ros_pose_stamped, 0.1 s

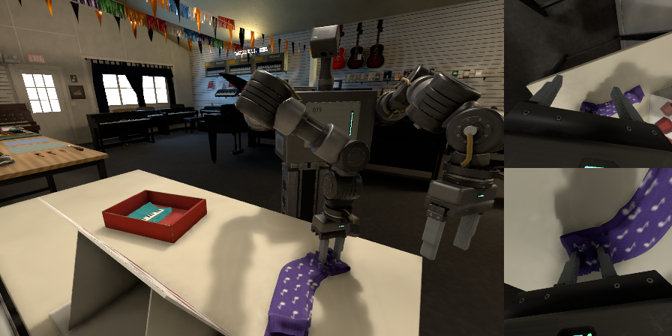R 476 -150 827, 1 -7 -100, 16 -99 7, 33. L 667 -32 982, 5 -9 -99, 24 -97 10, 90. Base. Camera 976 -432 1254, -94 14 -30, 15 99 -2
right_pose: {position: {x: 0.4756, y: -0.1500, z: 0.8271}, orientation: {x: 0.996, y: 0.078, z: 0.001, w: 0.033}}
right_gripper: {position: 0.0334}
left_pose: {position: {x: 0.6673, y: -0.0323, z: 0.9822}, orientation: {x: 0.991, y: 0.122, z: 0.017, w: 0.049}}
left_gripper: {position: 0.0904}
base: {forward: 0.0000, left: 0.0000, turn_left: 0.000}

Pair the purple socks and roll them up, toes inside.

right_pose: {position: {x: 0.4756, y: -0.1500, z: 0.8270}, orientation: {x: 0.996, y: 0.078, z: 0.004, w: 0.036}}
right_gripper: {position: 0.0274}
left_pose: {position: {x: 0.6673, y: -0.0323, z: 0.9821}, orientation: {x: 0.991, y: 0.122, z: 0.017, w: 0.049}}
